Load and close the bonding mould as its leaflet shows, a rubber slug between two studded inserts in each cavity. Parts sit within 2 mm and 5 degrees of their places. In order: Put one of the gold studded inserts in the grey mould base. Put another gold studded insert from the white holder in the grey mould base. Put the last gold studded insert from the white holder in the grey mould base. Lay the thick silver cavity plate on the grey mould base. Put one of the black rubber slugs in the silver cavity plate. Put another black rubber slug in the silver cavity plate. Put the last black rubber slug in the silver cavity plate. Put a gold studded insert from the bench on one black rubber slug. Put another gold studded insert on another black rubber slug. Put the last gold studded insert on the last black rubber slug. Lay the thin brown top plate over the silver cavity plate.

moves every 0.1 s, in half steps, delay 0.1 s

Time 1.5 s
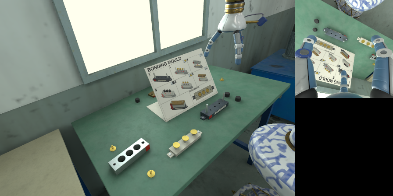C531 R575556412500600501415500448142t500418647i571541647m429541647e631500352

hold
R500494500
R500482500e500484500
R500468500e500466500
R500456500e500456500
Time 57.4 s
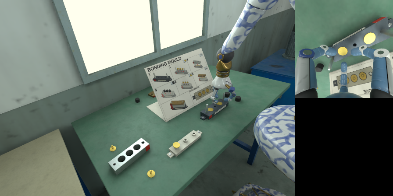C531 R582627435500600500408500539041t500471633i524514633m476514633e608496398

R434458435499494498500
R421470422500492500500
R416478416500490500500
R413486416498490501500
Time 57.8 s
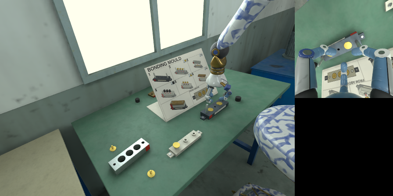C531 R569617422500600501406500535042t500471633i525515633m475515633e604490387

R413492416498490501500
R416494416499490498500
R413494413500488500500
R413494416498488501500
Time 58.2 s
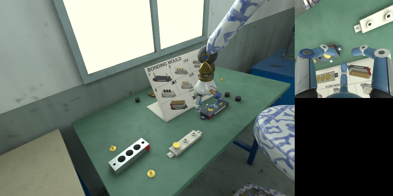C531 R550615404501600500404500528042t500471633i525515633m475515633e596490378

R413494416498490501500
R413498416498490501500
R415502414500490500500
R421510422501492502500
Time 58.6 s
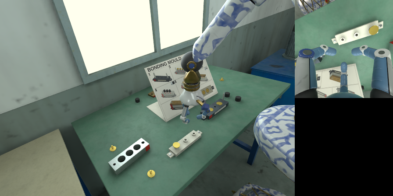C531 R532614385501600500402501520042t500471633i525515633m475515633e587493372

R430518430500494503500
R448526447498496501500
R464534464498496501500
R481534482
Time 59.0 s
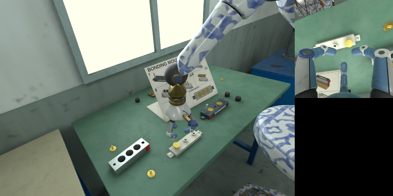C531 R517618370501600500401501515042t500471633i525515633m475515633e576500366

R493528495
R500516500
hold
hold
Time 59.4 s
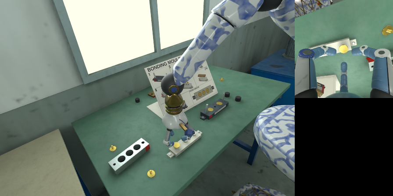C531 R514624367500600500401500514042t500471633i525515633m475515633e572504366

R501500502
hold
hold
hold
R500516500
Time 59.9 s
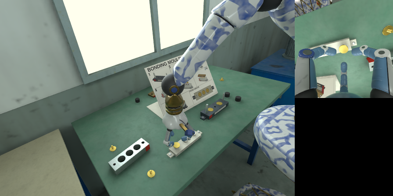C531 R514624367500600500401500514042t500471633i525515633m475515633e572504366

R500532500
R500536500
R500528500
R500520500
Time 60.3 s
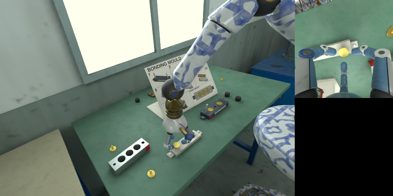C531 R514629368500600500401500514042t500471633i525515633m475515633e570507366

R500510500
R500504500
hold
hold
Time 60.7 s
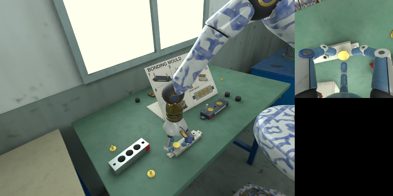C531 R514632368500600500401500514042t500471633i525515633m475515633e568508366

Rt500505500i497498500m503498500
Rt500507500i495497500m504497500
Rm504497500
Rt500504500i495497500m505497500
Ri495497500m505497500
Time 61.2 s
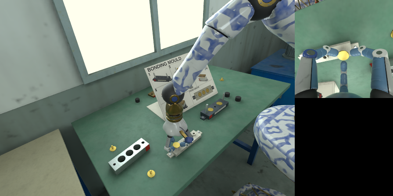C531 R514632368500600500401500514032t500477633i521512633m478512633e568508366

Rt500502500i495497500m505497500
Rt500497500i495497500m505497500
Rt500500498i498498498m503499498
Rt500503497i495497496m505498496
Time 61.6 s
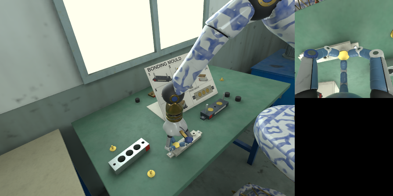C531 R514632368500600500401500514025t500478633i517510634m483510634e568508366

Rt500505498i496498497m503499497
hold
Rm503497498
Rt500504498i496497497m504496498
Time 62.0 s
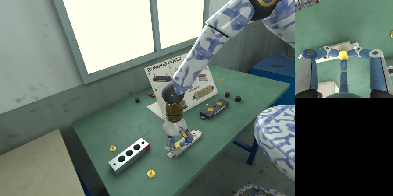C531 R514632368500600500401500514024t500478632i516509632m484510632e568508366

Rt500505497i495496496m505496497
R500498500
R500494500t500506497i494495496m506495496
R500492500
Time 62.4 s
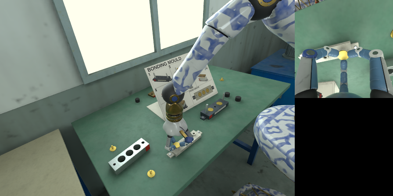C531 R514632368500600500401500514024t500478632i516509632m484509632e568508366

R500488500t500507496i493494495m507494495
R500478500
R501464502t500508495i491494494m508493494
R508450507
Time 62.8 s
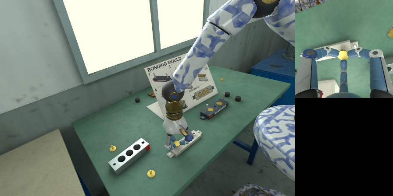C531 R514629368500600500401500514024t500478633i516509632m484509632e570507366

R517442515
R537448537500498500500
R558456561500496500500
R575468576499492498500
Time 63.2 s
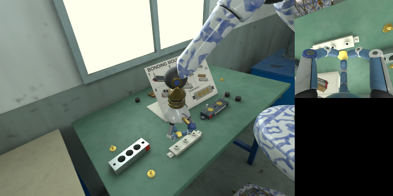C531 R518618371499600500401499513024t500478633i516509632m484509632e578499367

R583476582500490497500
R585484586500490497500t500509495i492493494m508493494
R587488587500490500500
R587490587500488500500
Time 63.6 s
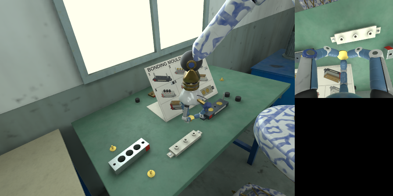C531 R535613389500600500400500507024t500478633i516509632m484509632e590492374

R587490587500488497500
R582494585500488497500
R584498584499488498500
R583506582500490500500
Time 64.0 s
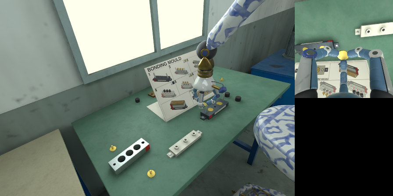C531 R554611408500600500400500498023t500478633i516509632m484509632e602488381

R580516582500490500500
R567530569502492499500
R553544555502494499500i493493494m507492494
R534552534502496499500
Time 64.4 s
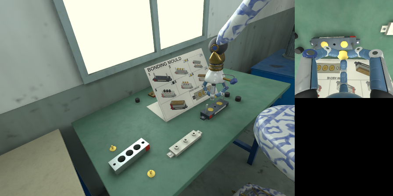C531 R570614425500600500400499490023t500478633i516509632m484509632e609489389

R520552520
R509542508
R501528502
R500514500i494493495
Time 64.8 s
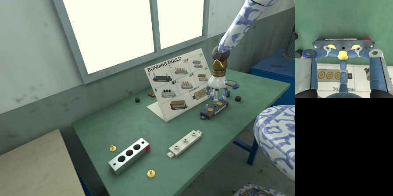C531 R576625430500600500401500488024t500478633i516509632m483508632e608495397

R500506500
hold
hold
hold
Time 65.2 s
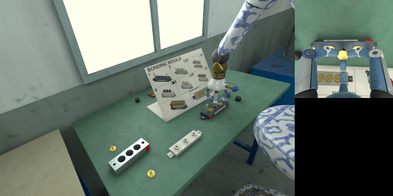C531 R576627430500600500401500489024t500478633i516509632m483508632e607496398

R500500500
R498504501
R497508500
R497510500
R500510500t500509494i495493496m508494495
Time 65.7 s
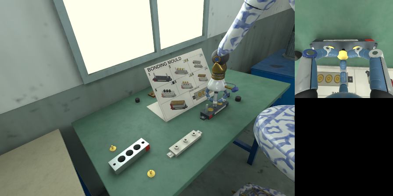C531 R575628430500600500401500489024t500478633i516509632m483508632e606497399

R500508500
R500508500
R500508500
R500510500
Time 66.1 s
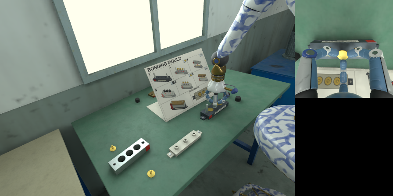C531 R575630430500600500401500489023t500477633i516508632m484508632e605498400

R500510500
R500508500
hold
hold
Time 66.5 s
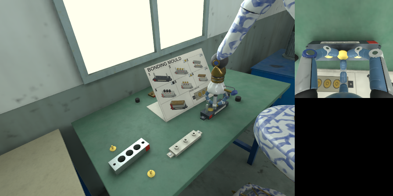C531 R575632430500600500401500489023t500477633i516508632m484508632e604499401

hold
Rt500505497i497496498m503497498
R500500500t500499500i499500500m501500500
Ri501500500m499501500
Rt500498500i502501500m498501500
Rt500497500i503502500m497501500
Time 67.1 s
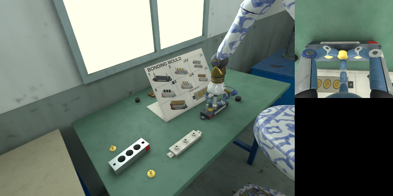C531 R575633430500600500401500489024t500477633i516508632m483508632e604499401

R502498499t500494500i507504500m493504500
R502490499t500496499i506505500m494505500
R500484500
R500478500
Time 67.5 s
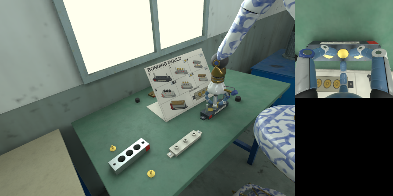C531 R575632430500600500401500489036t500472633i522512632m478511632e605499400

R500472500t500501500
R500472500
R500480500
R498488501
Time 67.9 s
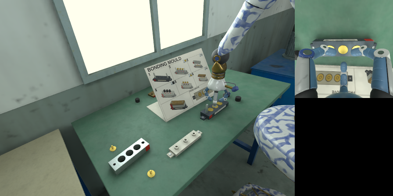C531 R575626430500600500401500489040t500472632i524514632m476514632e607496398

R500496500
hold
hold
R492484496t500497500i503501500m498502500
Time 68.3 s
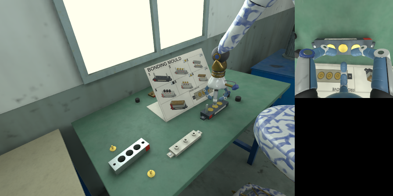C531 R575625430500600500401500489039t500472632i524514632m476514632e607495397

R480468488500494500500t500493504i508504505m493505505e497484474
R458462472500474500500t500490509i511506511m488507511
R438464460500454500500t500485513i514508513m489506511
R436472461501450502500t500483510i515509509m485508509
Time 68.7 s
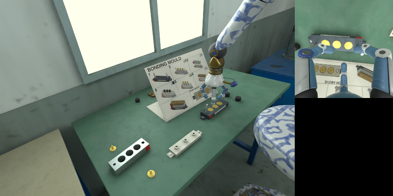C531 R569619426500600501403500476060t500463639i533519640m467519641e607492393

R446480467501454502500t500484504i515509504m485509504
R457488475500466500500t500484501i515509501m483510502
R469492484500478500500t500483500i513508500m486508500
R485496491t500488500
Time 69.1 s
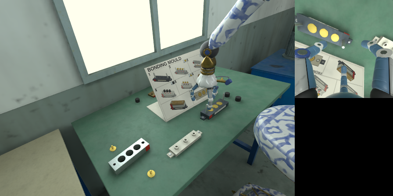C531 R558615420500600501414500448103t500442647i552530647m448530647e604491389

hold
Ri502501500
hold
hold
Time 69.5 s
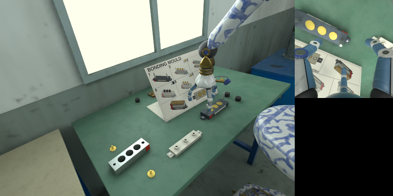C531 R557614419499600501416500446118t500433647i558534647m442533647e604491389

Rt500497500i502501500m498501500
Rt500493501i506503501m493504501
Rt500490500i510506500m490506500
Rt500489500i510506500m490506500
hold
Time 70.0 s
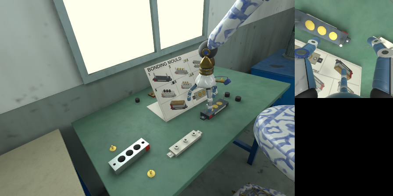C531 R557614419499600501416500446134t500425647i565538647m435537647e604491389

hold
hold
hold
B501501501
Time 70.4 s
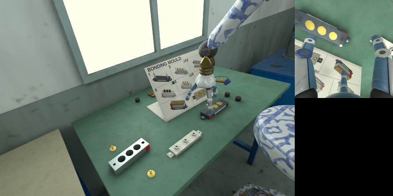C531 R557614419499600501416500446142t500418647i571541647m429541647e604491389

B506505508
B515511520
B523517529
B524519531
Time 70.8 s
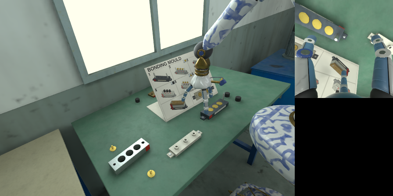C531 R549614417499600501418500443142t500418647i571541647m429541647e599491389

B518514524
B509507512
hold
hold
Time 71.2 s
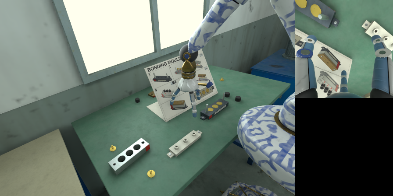C531 R537614415500600501421500439142t500418647i571541647m429541647e587491390

hold
hold
hold
hold
hold
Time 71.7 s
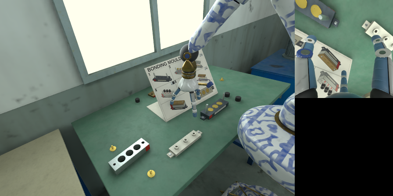C531 R537614415499600501421500439142t500418647i571541647m429541647e587491390

R486498488500494500500t500506500i495497500m505497500
R467498475500484500500t500511500i490494500m510494500
R440496456501470502500t500510499m509494499
R420494441501454502500t500507499i495497499m505497499
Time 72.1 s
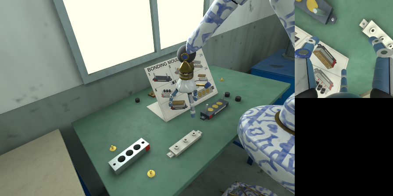C531 R532614411499600501426500432130t500427647i563537648m437536647e585492389

R409494429503440500500t500501501i497498501m503498501
R402494424503432500500t500496500i500500499m502499500
R398494422503426500500t500501500i498499500
R399494424503424500500t500504499
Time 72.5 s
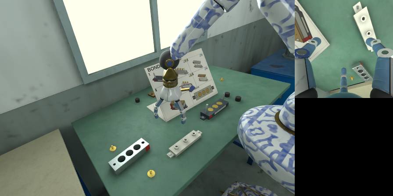C531 R512613396499600503465502407124t500428647i560535647m441534647e576496387

R401494426503422500500t500505500i495497501m505497501
R399494424504420502500t500509501i488493501m513493501
R399496424504424502500t500501500i499499500m502499500
R398502422503428500500t500498499i504502499m495503499
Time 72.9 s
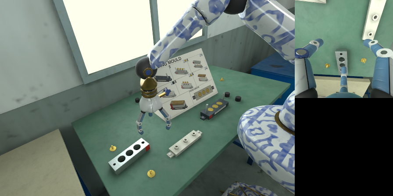C531 R490611379497600504522505403106t500436648i552530648m449529648e563505385

R405512427503436500500t500496499
R416520436503448500500
R436530451501464502500
R457540468502478503500
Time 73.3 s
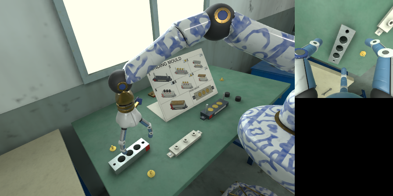C531 R471614364497600505561506421118t500433647i558533647m442533647e549521378

R478538485
R493530495500498503500
R500518500
hold
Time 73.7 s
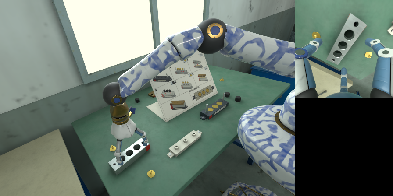C531 R467622361496600505567506426118t500433647i558533647m442533647e543529374

hold
hold
hold
R503510500t500508500i496498500m504498500
R506522498i491495500
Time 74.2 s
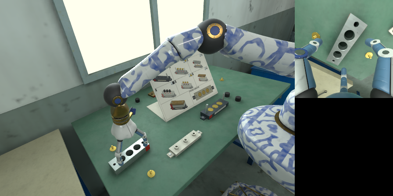C531 R467622361495600505566507426118t500433647i558533647m442533647e543529374

R504532499i496498500m504497500
R502534499t500501500i496498500m505497500
R500532500i497499500
R500526500t500501500m504498500
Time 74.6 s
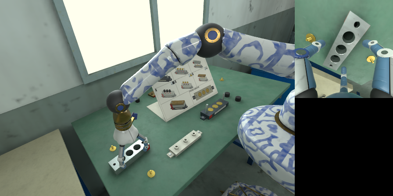C531 R467629361496600505566507426104t500440647i551530647m448530646e542532374

R500520500t500503500
R500512500t500501500i497498500m504498500
Rt500506500i491494500m510494500
Rt500501500i499499500m502499500
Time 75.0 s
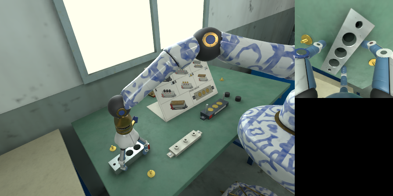C531 R467633361495600505567507426097t500442647i548528647m452528646e541534374

Ri503501500m497502500
Ri505503500
Rt500502500i497498500m503498500
Rt500508500i490495500m510494500
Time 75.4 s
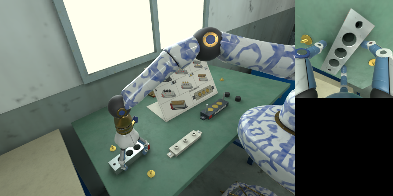C531 R467633361495600505566507426097t500443647i548528647m452528647e541534374

Rt500512500i490494500m510494500
Rt500511500i490494500m510494500
Rt500511500m510494500
R501500502t500512500i502501500m510494500
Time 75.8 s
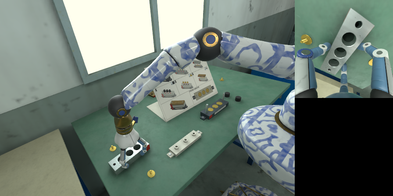C531 R467633361495600505567507426073t500455647i538523647m462523647e541534374

Rt500501500i499498500m504496500
Rt500511497i484489496m512490496
Rt500523493i470480488m525481489
Rt500532489i464477482m533477483
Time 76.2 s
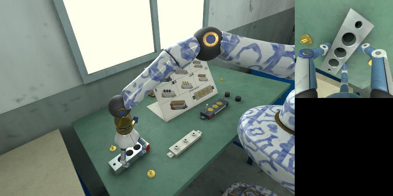C531 R468633361495600505567507426064t500456647i531521646m469521646e542534374

R498500501t500533488i476478486m525478486
R498506501t500534487i489478492m514478490
R498510501t500531489i486481490m515481489
R500514503
